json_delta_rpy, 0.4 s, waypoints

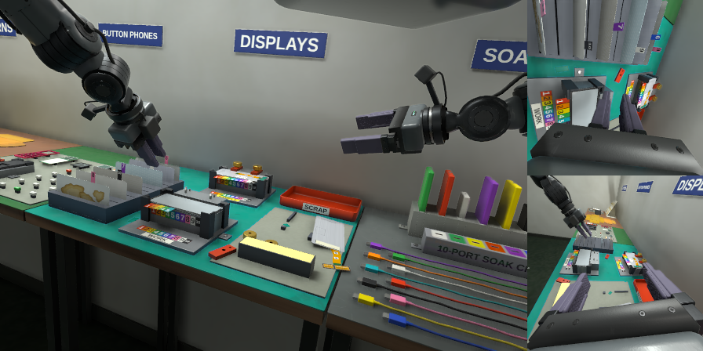R 173 -89 250, 69 68 -26, 72 -58 38, 94. L 339 303 143, 53 -35 -77, 64 -43 63, 20. Base. Camera -428 224 316, 94 -22 -25, -19 -98 10

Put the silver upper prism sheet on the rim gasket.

{"right": {"position": {"x": 0.0, "y": -0.3, "z": 0.2}}, "left": {"position": {"x": 159.7, "y": 23.2, "z": -4.1}, "rotation": {"roll": 13.6, "pitch": 19.6, "yaw": 2.1}}, "base": {"forward": 0.1, "left": 0.1, "turn_left": 0.0}}
